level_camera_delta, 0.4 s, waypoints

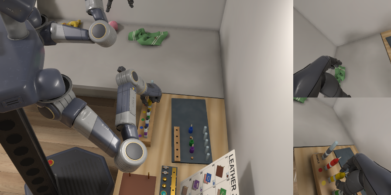R 16 925 863, 0 100 0, 84 0 55, 10, tips 15 30 124, 16 65 125, 7 44 66, -10 42 59, -22 41 53. L -125 660 1224, 0 100 0, -91 0 -40, 96, tips 15 12 123, 21 -106 124, 4 -106 125, -13 -107 122, -28 -104 102. Base. Camera 1041, 0 72 69, 100 0 0

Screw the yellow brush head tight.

R499503502500500500502t500499500i500500500m499500507r500499506l501499506 L500500500500500500500 B500500500
